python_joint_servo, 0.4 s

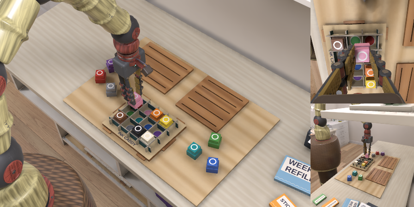R joints 21 14 41 95 1 31 -80, 510 -179 938, 0 1 -100, 85 -53 -1, 29. Torso joints 305. Base. Camera -449 -526 2109, 61 18 -77, 20 -98 -7
arm.servo_j([0.363, 0.239, 0.707, 1.652, 0.018, 0.542, -1.393])
arm.gripper.move(0.029)
torso.move(0.305)
base.move(0.000, 0.000, 0.000)

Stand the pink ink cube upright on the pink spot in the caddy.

arm.servo_j([0.424, 0.295, 0.704, 1.602, -0.003, 0.539, -1.423])
arm.gripper.move(0.024)
